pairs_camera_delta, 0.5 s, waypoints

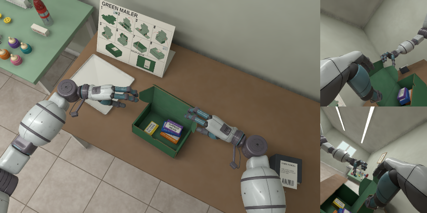R 144 67 1079, -64 -15 75, -52 -64 -57, 81, tips 21 7 153, 29 109 155, 6 109 154. L -140 -22 1126, 79 27 55, -61 30 73, 81, tips 22 -7 153, 30 -109 155, 6 -109 154. Base. Camera 1260, 0 -40 -92

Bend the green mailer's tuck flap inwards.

R: position x=+1 y=+1 z=+0 rotation rx=+0.1 ry=+0.4 rz=+0.1 grip=-1 thumb thumb_x=+0 thumb_y=-1 thumb_z=+0 middle middle_x=+1 middle_y=+0 middle_z=+0 | L: position x=+1 y=+1 z=-2 rotation rx=+0.1 ry=-0.1 rz=-0.1 grip=-1 thumb thumb_x=+0 thumb_y=+0 thumb_z=-1 middle middle_x=+0 middle_y=+0 middle_z=+0 | base forward=+0 left=+0 turn_left=+0.0
